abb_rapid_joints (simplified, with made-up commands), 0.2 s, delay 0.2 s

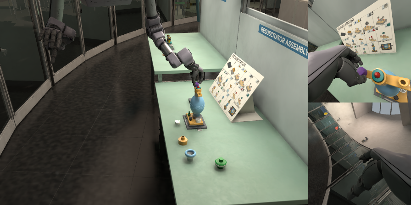R joints -20 14 135 -23 -35 16, 451 -344 611, 69 -31 -65, 71 12 69, 96, tips 15 -12 123, 26 105 124, 5 106 125, -16 106 122, -40 102 103. L joints -20 13 91 -22 -87 118, 227 460 251, 1 0 -100, 36 -93 0, 33, tips 15 -23 124, 23 -70 126, 5 -71 125, -11 -40 66, -27 -38 59. Torso joints 783. Base. Camera 1561 -400 916, -82 35 -45, 40 91 -2
T_ROB_R: MoveAbsJ [-20.2,13.6,134.6,-22.9,-35.4,15.8], v10, fine, tool0;
T_ROB_R: g_MoveTo 96.0;
T_ROB_R: Set_thumb [15.0,-12.1,123.1];
T_ROB_R: Set_index [25.9,105.4,124.4];
T_ROB_R: Set_middle [5.0,106.3,125.3];
T_ROB_R: Set_ring [-16.1,106.2,121.7];
T_ROB_R: Set_little [-39.7,102.0,103.2];
T_ROB_L: MoveAbsJ [-19.9,12.9,91.2,-21.6,-86.9,118.0], v10, fine, tool0;
T_ROB_L: g_MoveTo 32.6;
T_ROB_L: Set_thumb [15.2,-23.0,124.3];
T_ROB_L: Set_index [22.6,-70.5,125.7];
T_ROB_L: Set_middle [5.0,-70.7,125.1];
T_ROB_L: Set_ring [-11.3,-39.7,65.6];
T_ROB_L: Set_little [-27.0,-37.5,59.4];
Set_torso [783.4];
Set_base [0.0,0.0,0.0];

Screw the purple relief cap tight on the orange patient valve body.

T_ROB_R: MoveAbsJ [-20.2,13.7,134.6,-22.8,-35.5,15.8], v10, fine, tool0;
T_ROB_L: MoveAbsJ [-19.7,12.9,91.1,-21.3,-87.2,117.8], v10, fine, tool0;
T_ROB_L: g_MoveTo 23.9;
T_ROB_L: Set_thumb [15.2,-28.0,124.3];
T_ROB_L: Set_index [21.6,-64.5,125.7];
T_ROB_L: Set_middle [5.0,-65.7,125.1];
T_ROB_L: Set_ring [-11.5,-39.7,65.7];
T_ROB_L: Set_little [-27.1,-37.6,59.0];
